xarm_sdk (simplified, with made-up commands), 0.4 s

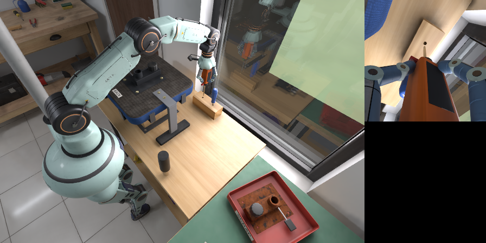R 664 -32 218, 1 -2 -100, 100 3 1, 38, tips 0 -23 144, 22 17 146, -28 4 145. Base. Camera 13 -590 916, 40 46 -79, 76 -65 0
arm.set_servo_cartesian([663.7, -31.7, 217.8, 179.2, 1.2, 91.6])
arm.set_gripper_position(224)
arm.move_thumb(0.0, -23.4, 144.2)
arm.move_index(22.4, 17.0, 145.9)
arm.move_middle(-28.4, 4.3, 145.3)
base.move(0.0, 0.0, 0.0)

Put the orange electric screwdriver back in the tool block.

arm.set_servo_cartesian([661.1, -31.4, 179.8, 178.7, 0.8, 92.3])
arm.set_gripper_position(135)
arm.move_thumb(0.5, -4.4, 134.7)
arm.move_index(-8.9, 0.2, 126.9)
arm.move_middle(4.9, -7.3, 127.4)
base.move(0.0, -0.1, 0.0)
